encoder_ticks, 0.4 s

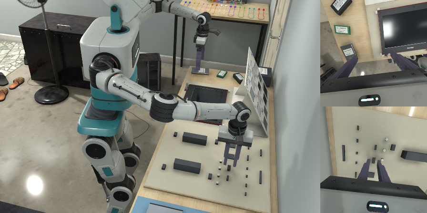R joints 89 39 -105 64 -84 76 -55, 576 -319 57, 0 0 -100, -98 17 0, 27. L joints 110 66 -113 99 -83 84 -159, 452 382 149, 0 0 -100, -17 -98 0, 128. Torso joints 388. Base. Camera 359 -1287 1003, -6 81 -58, 100 9 1
3066,2493,857,2780,1093,2917,1418,27,3305,2804,760,3178,1105,3008,238,128,388,0,0,2048

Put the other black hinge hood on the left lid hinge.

3058,2490,856,2775,1091,2910,1417,27,3304,2804,760,3178,1105,3008,238,128,388,0,0,2048
